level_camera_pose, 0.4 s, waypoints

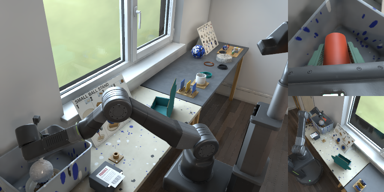R -447 784 823, -10 79 60, 99 0 17, 52. Base. Camera 976, 1 52 85, 100 -2 0
R388696456490579560599500517052 B500500500

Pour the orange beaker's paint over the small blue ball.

R384695456488576564598500518048
